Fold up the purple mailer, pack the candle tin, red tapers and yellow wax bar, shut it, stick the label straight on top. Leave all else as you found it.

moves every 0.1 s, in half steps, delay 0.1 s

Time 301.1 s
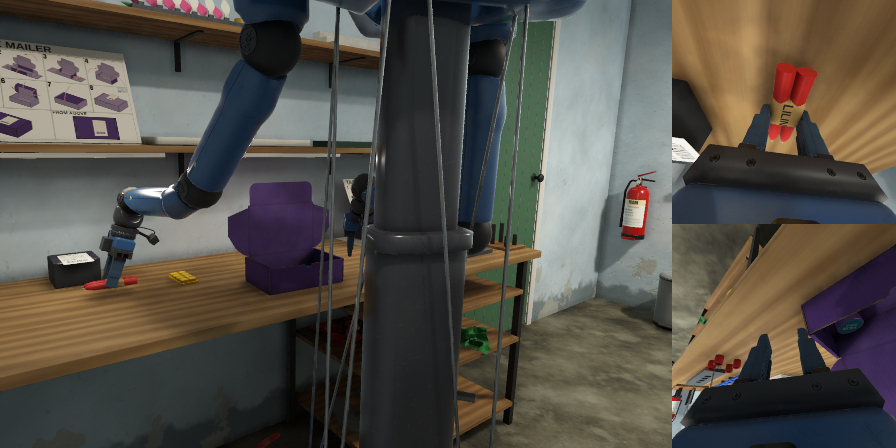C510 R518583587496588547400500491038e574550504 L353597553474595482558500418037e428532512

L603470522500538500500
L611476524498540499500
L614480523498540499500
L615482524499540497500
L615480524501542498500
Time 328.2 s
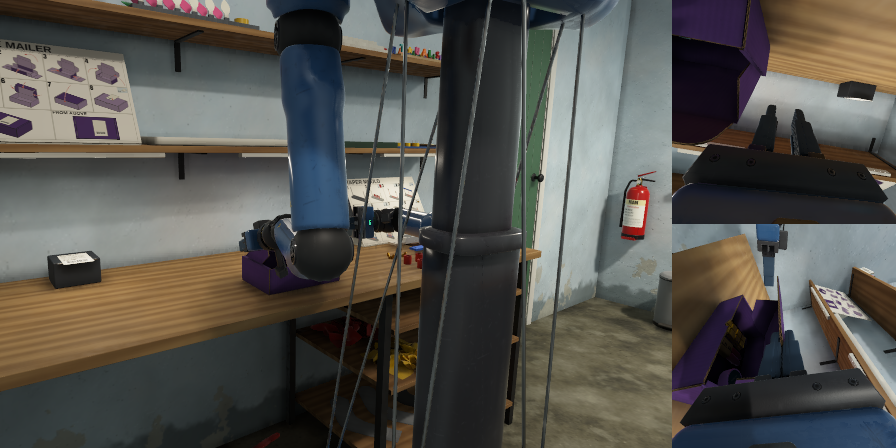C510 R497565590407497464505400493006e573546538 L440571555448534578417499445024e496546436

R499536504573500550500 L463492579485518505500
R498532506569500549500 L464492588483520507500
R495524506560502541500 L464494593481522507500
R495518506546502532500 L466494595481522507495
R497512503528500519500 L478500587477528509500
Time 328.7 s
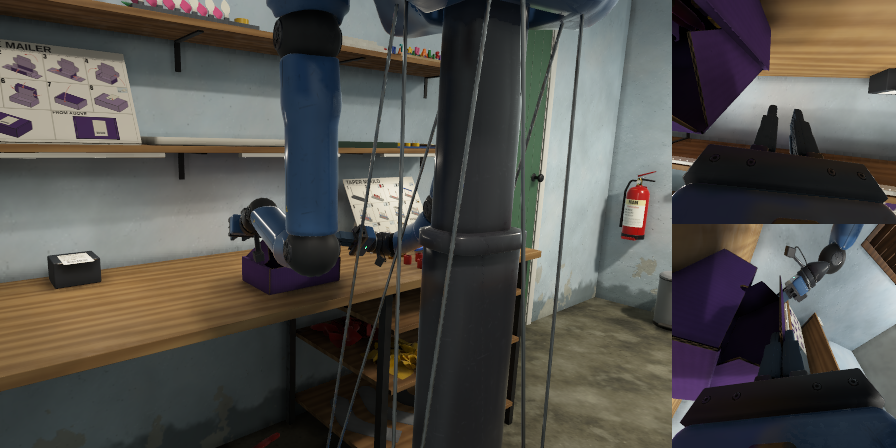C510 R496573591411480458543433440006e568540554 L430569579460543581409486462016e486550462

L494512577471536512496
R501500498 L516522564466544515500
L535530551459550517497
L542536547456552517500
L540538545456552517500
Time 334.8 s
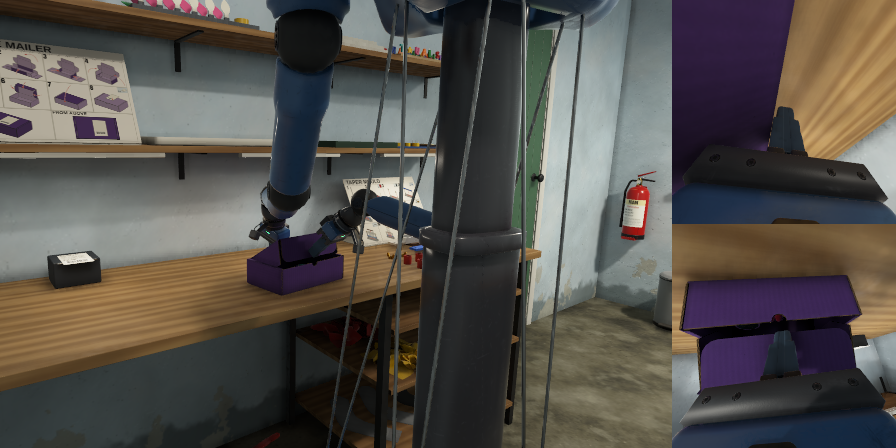C510 R484584582440571537448500415000e583550512 L454598614498593536430473566000e473530516

R505522494492500488500 L502528504
R508518494494500489500 L502528504
R508514494494500492500 L502528504
R507506492497500495500 L503524503
R505498494 L503520500
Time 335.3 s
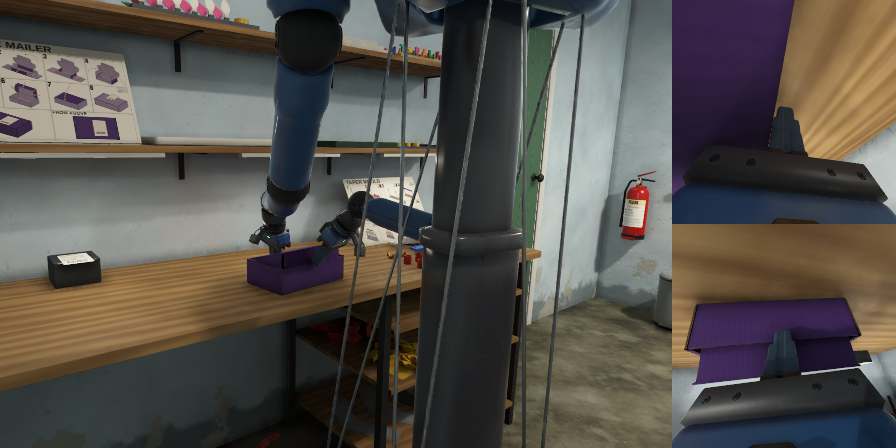C510 R487590579447579532448500415000e582550513 L454602615498594535430474566000e473526520

R511494491
R515492486
R511494491
R504498495
R501500498
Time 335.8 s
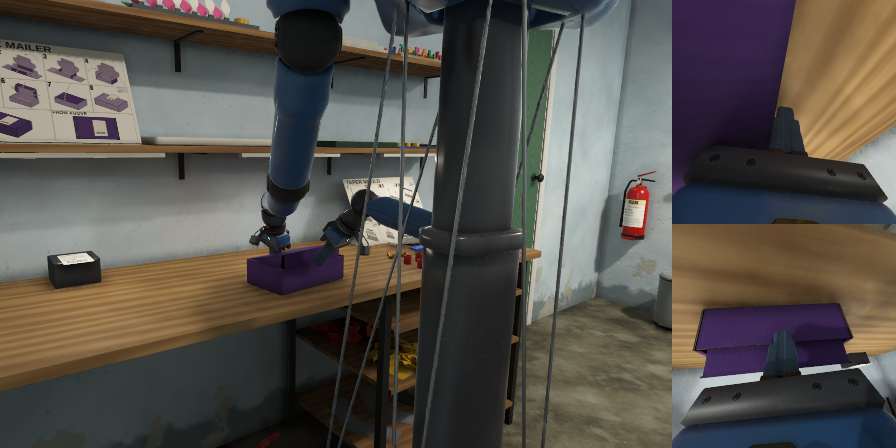C510 R489588576448579533448501415000e585550511 L454602615499594535430474566000e473526520

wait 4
R500500503
hold
R500500503
hold
hold
R502470501
R500442503498498499500
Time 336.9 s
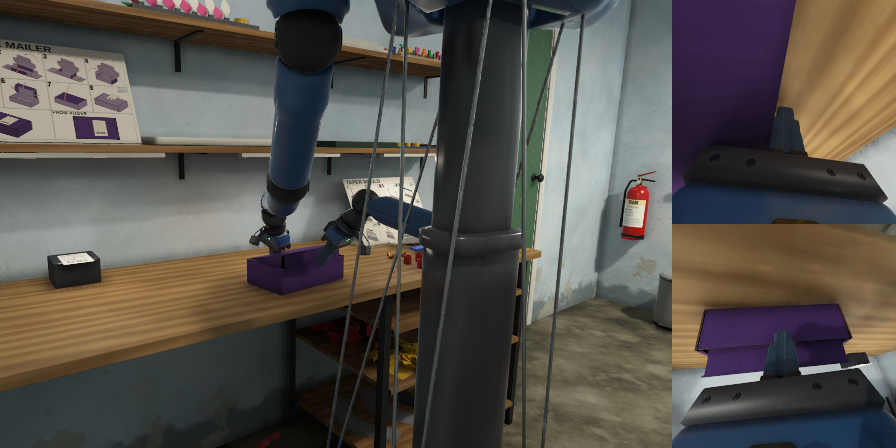C510 R490588576448579533448501415000e585550511 L454602615499594535430474566000e473526520

R488440514497496497500
R475450529497494495500
R466462539497494495500
R459478544495496496500
R455500546
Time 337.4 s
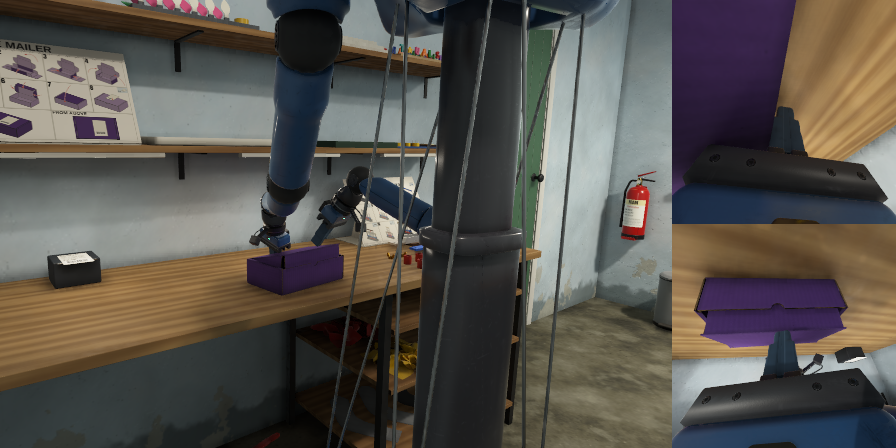C510 R485574581449581529451500413000e576550518 L454602615499594535430474566000e473526520

R458518543
R476532524500498500500
R496538505
R505532497
R505524497
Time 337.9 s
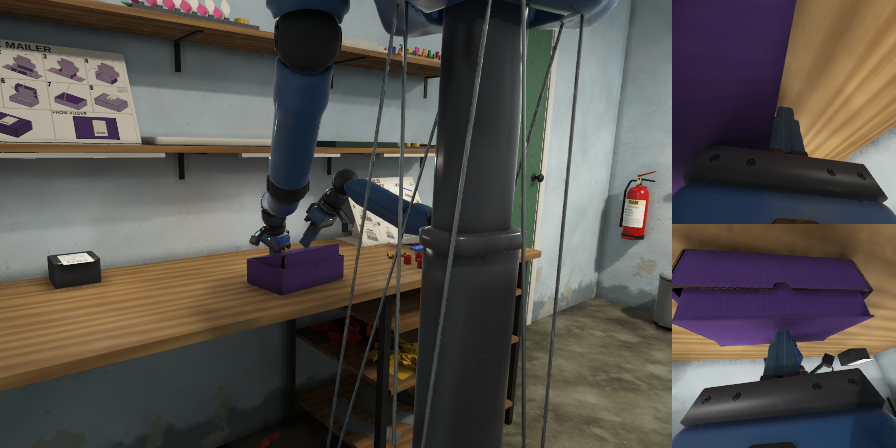C510 R478580589449582527452500412000e569548524 L454602615499594535430474566000e473526520

R504522498
R503524500 L501510498
R501524498 L501492493
R501522498 L499472489
R501518498 L496458489
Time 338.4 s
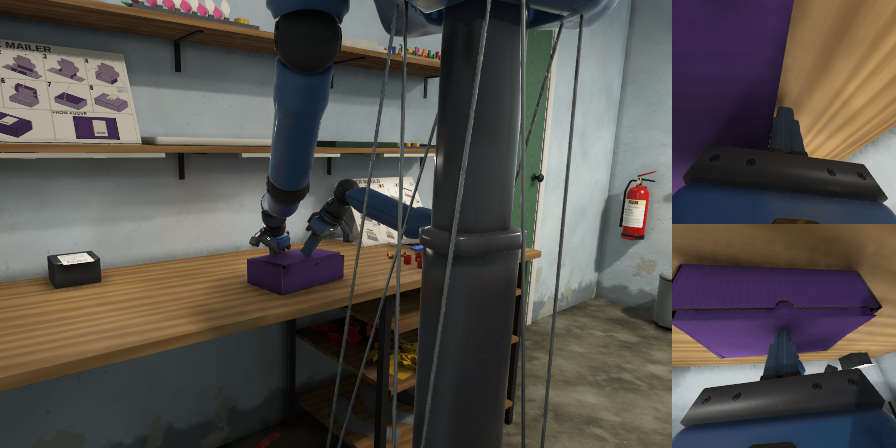C510 R478585588449582527452499412000e570549523 L454602615498594535430474566000e473528519

R500514500 L494460489
R500510500 L495476493
hold
L500500503
hold
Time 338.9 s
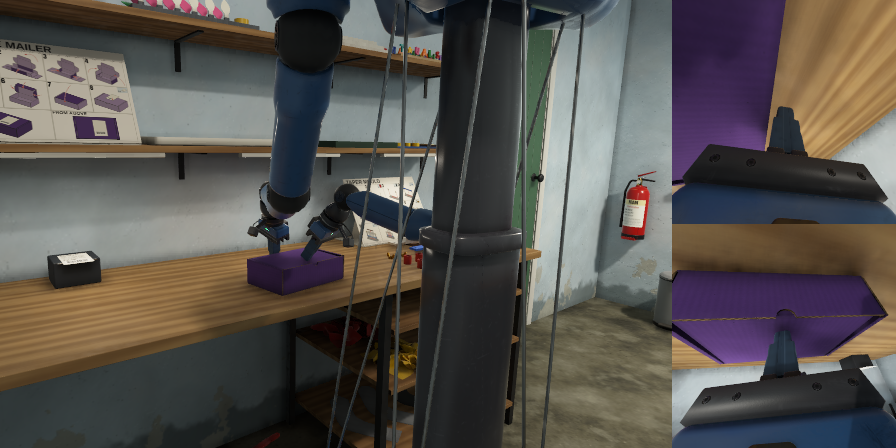C510 R479588588449582527452500412000e570549523 L453595613498593536430473566000e473531514

hold
hold
L499500502
L497502503
L497502503
hold
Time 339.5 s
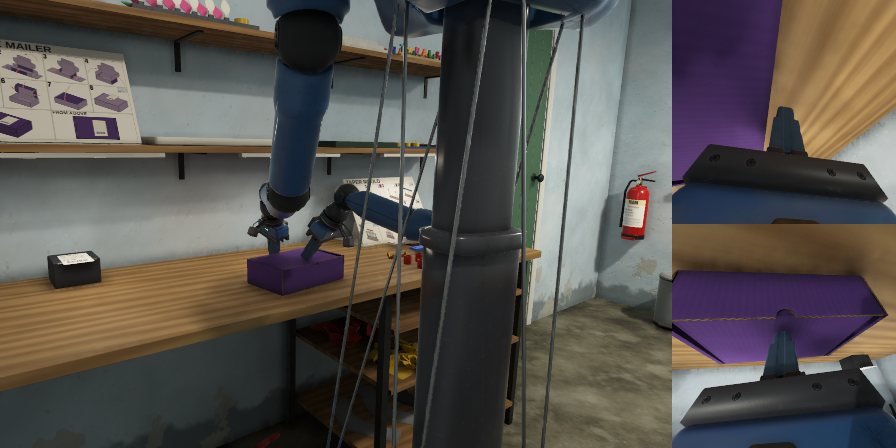C510 R479588588449582527452500412000e570549523 L452595613498593536430473566000e473530515

hold
R507468485 L482460484505492491500
R516432469 L461420469513484482510
R528420450 L436418461521474470507
R536430434 L419432459528464461508
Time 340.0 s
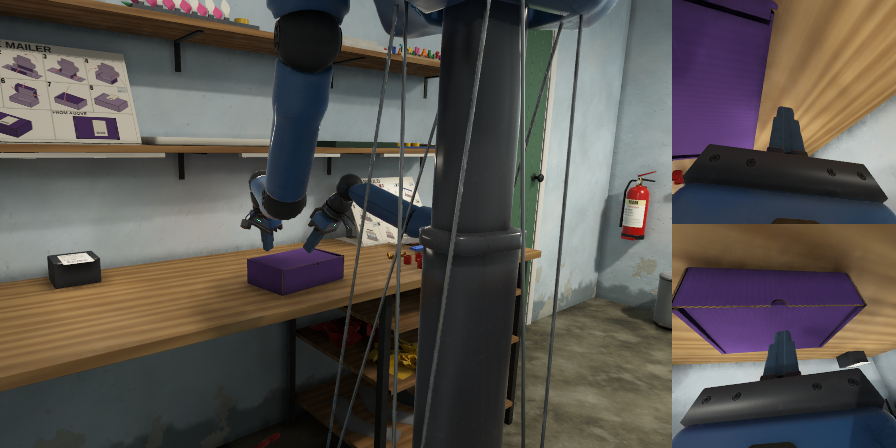C510 R481579584449582527452500412000e572549521 L447584609503590542422476558000e471534510

R541436425 L408440460534458455500
R543438423 L402442460535456451500
R543440423 L399442460535456451503
R539444431 L399444460535456454506
R525464456 L398442462535456454500
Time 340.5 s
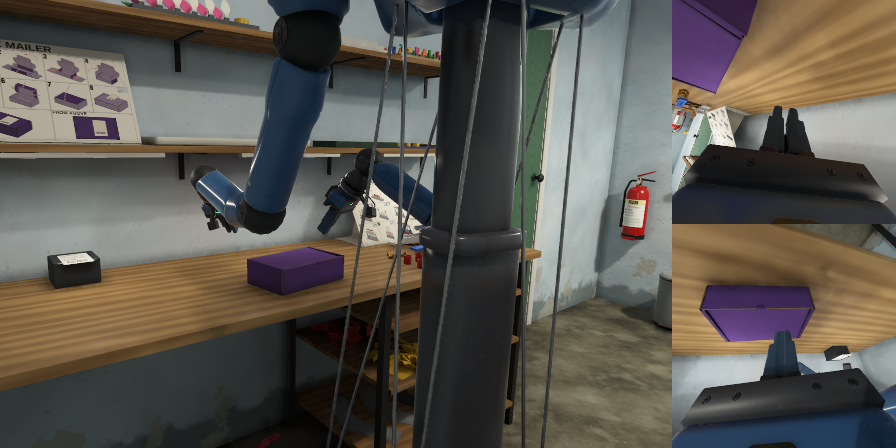C510 R493560562449582527452500412000e585550512 L418566597515565575401508513012e460540493

L396442461533456452500
L395442459533456452500
R499500502 L393442458535456454505
L393442458535456454500
L395442457535456454503
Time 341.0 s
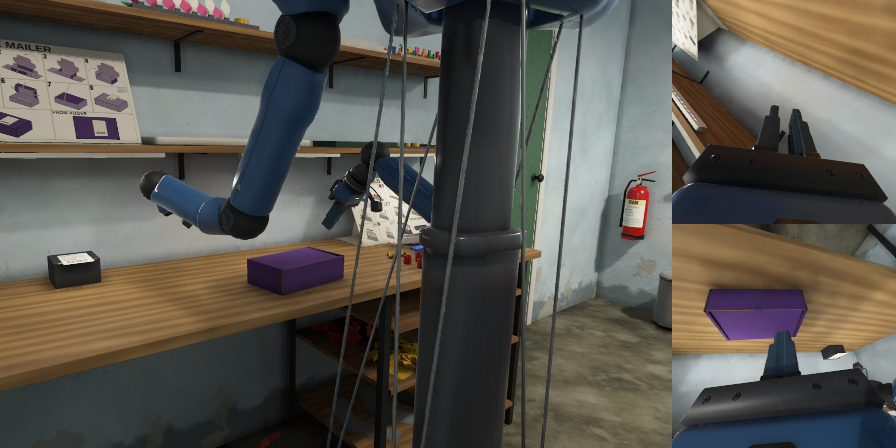C510 R494558560449582527452500412000e586550512 L388550586501532595416552483017e453540484

L393442455535456454500
L390442453535456454500
L390444453535456454500
L390448453535456454505
L389446451535456454500
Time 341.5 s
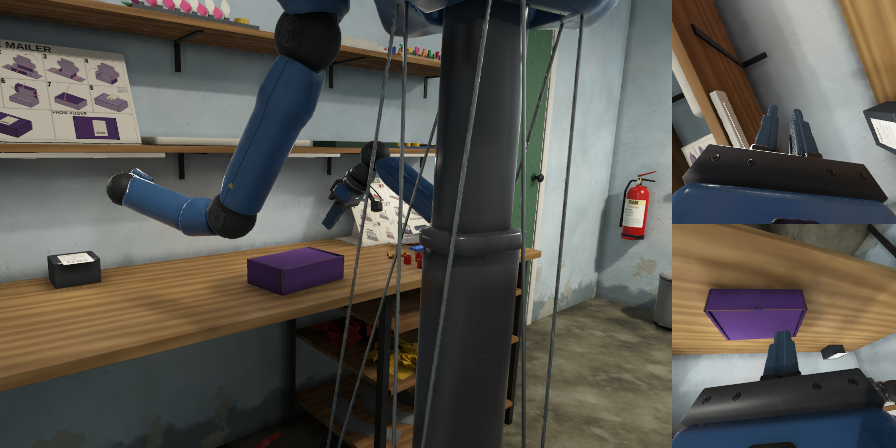C510 R495558560449582527452500412000e586550512 L358534573468506595458588480025e448538481

L390446450533456452503
L391448448533454452500
L399452452532458457500
L438470470519474474500
L479490490507490492500
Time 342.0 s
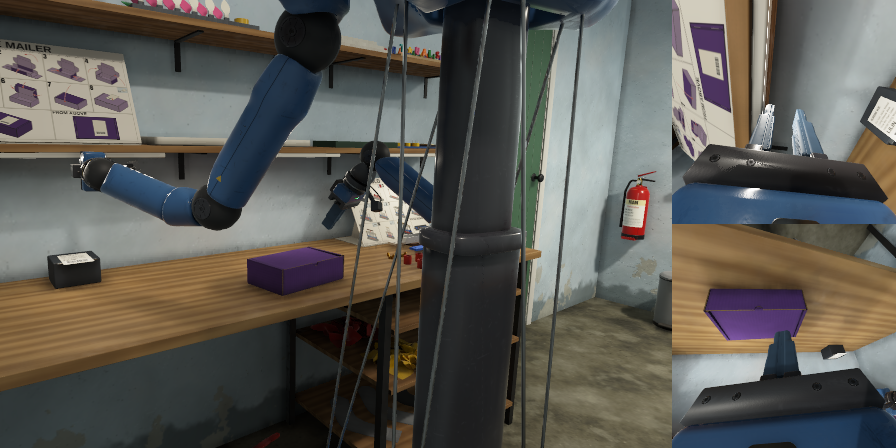C510 R494558560449582527452500412000e586550512 L332522560438500578500600500028e441534482

hold
hold
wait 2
R501500498
R501498496
hold
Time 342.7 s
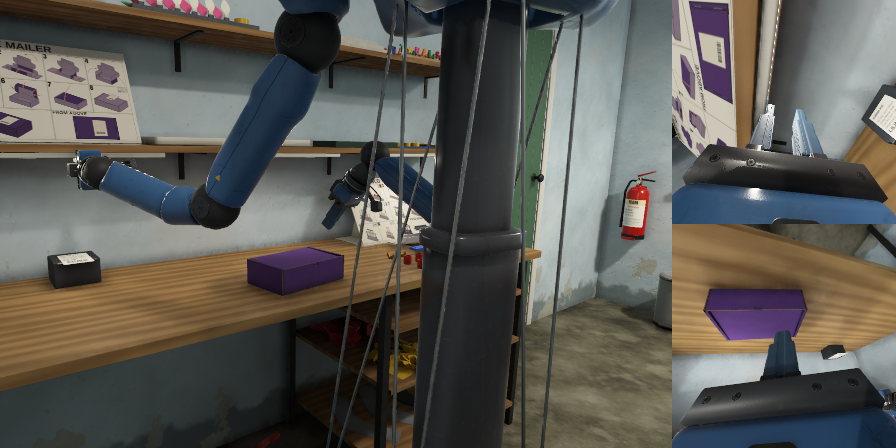C510 R494558560449582527452500412000e586550512 L332522560437500577500600500027e441534482

hold
R502500501
hold
R500504500 L502502501
R500512500e500512500 L502510501e500512500
R502522501e499526502 L503522500e500526500
R500534500e499538502 L500536500e500536500
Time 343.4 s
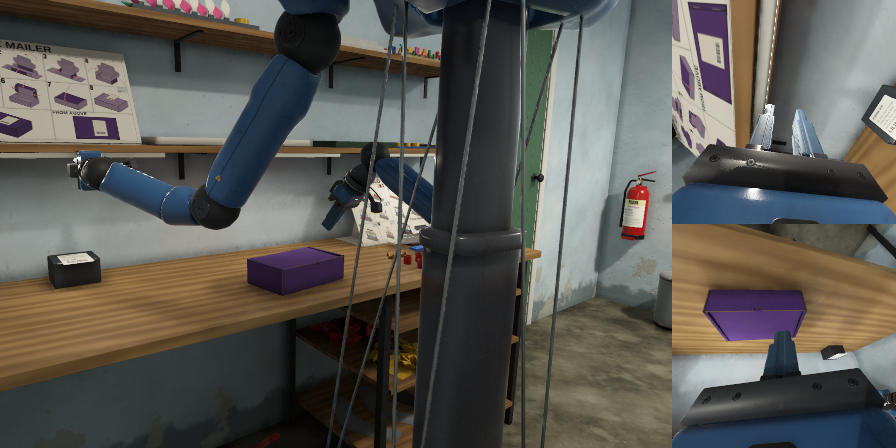C510 R495560559449582527452500412000e586552511 L332524560437499577500600500028e441537482

R500544500e501540498 L498546499e500540500
R500552500e505540497 L498554499e501542498
R500546500e504540498 L500548500e500540500
R501540498e500540500 L501540498e500540500
R501538498e500540500 L501536498e500540500
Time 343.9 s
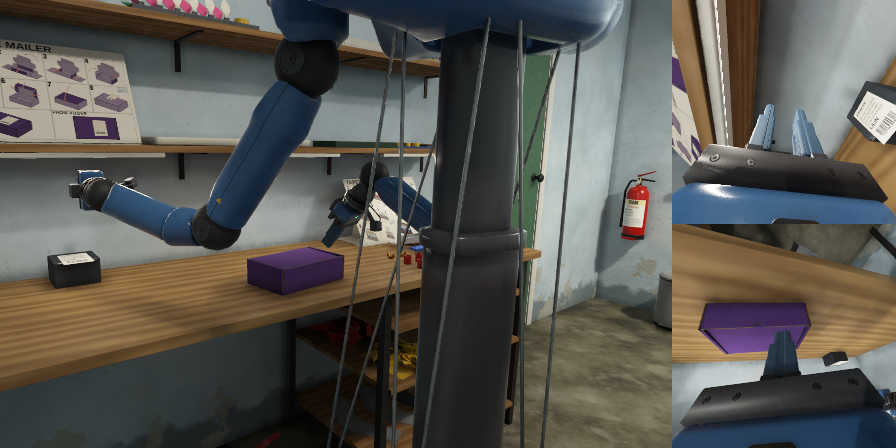C510 R494572560449582527452500412000e587561511 L332536560437500577500600500028e441546482

R500538500e499540502 L500536500e500540500
R500538500e499540502 L500536500e499540502
R500538500e499540502 L500538500e500540500
R500540500e500540500 L500540500e500540500
R500538500e500540500 L500540500e500540500
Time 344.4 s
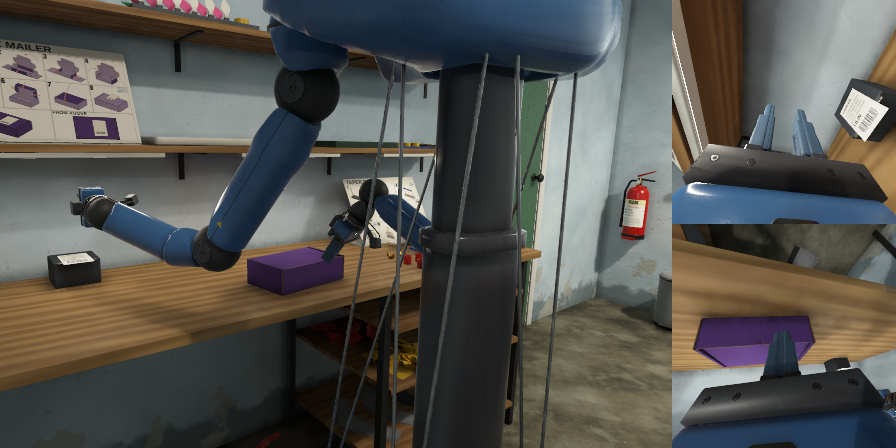C510 R495584559449582527452500412000e587574511 L332548560437499577500600500028e441559482

R500540500e500540500 L500540500e500540500
R500540500e500540500 L500540500e500540500
R500540500e500540500 L500538500e500540500
R501538498e500540500 L500538500e500540500
R501534498e497540503 L500534500e500540500
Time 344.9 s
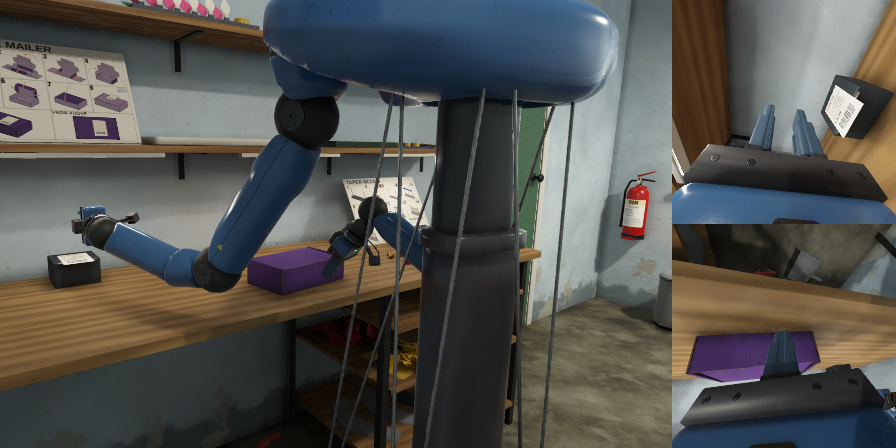C510 R494595559449582527452500412000e587586511 L332559560437499577500600500028e441571482

R500524500e492540503 L501524498e499538502
R500512500e495526503 L501512498e500524500
R500504500 L500504500
hold
hold
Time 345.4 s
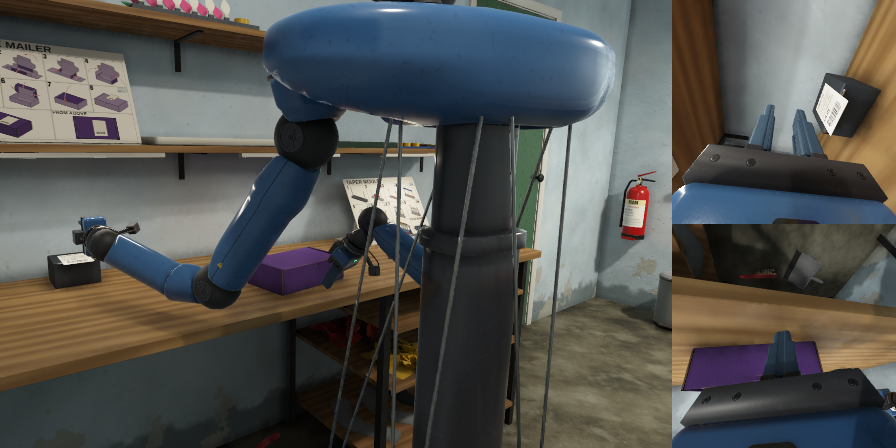C510 R494600559449582527452500412000e586591512 L332563560437499577500600500028e441576482

hold
hold
L496538499
L491576498498502499500
L487588497
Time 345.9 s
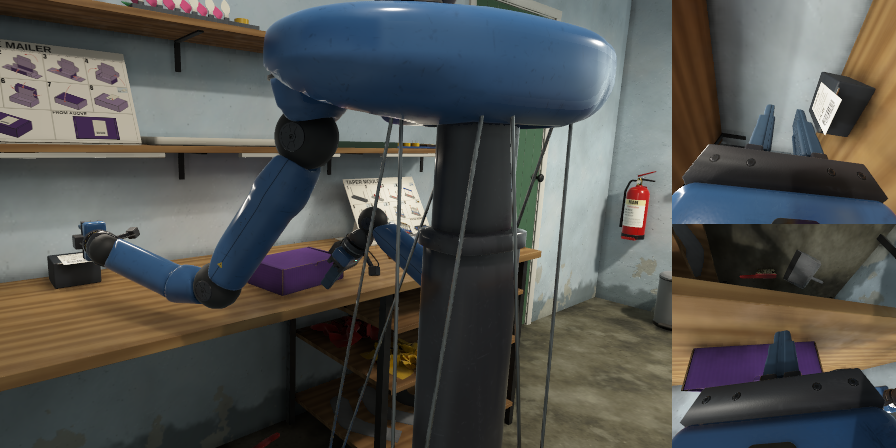C510 R495600559449582527452500412000e586591512 L331569560437500578500600500028e441576482

L483580501
L482566511
L480548520
L478528526
L479514527
